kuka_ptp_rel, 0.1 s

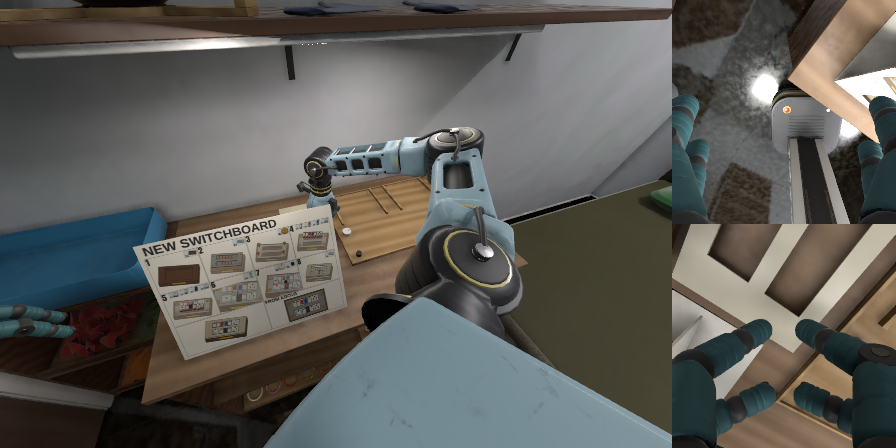R joints 98 81 -115 95 -88 72 -76, 434 -453 100, 1 4 -100, -1 -100 -4, 15, tips 19 -16 131, 19 16 131, -19 14 109, -19 -13 109. L joints 117 30 -114 85 -65 83 -42, 522 142 272, 0 0 -100, 0 -100 0, 112, tips 19 66 131, 19 -66 131, -19 -66 131, -19 66 131. Torso joints 704. Base. Head -54 46. Camera 101 -67 626, 40 -57 -72, -81 -58 0

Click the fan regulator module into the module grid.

R: PTP_REL {A1 -0.26, A2 4.02, A3 0.72, A4 0.60, A5 -0.66, A6 0.42, A7 4.45}
R: GRIP(15.4)
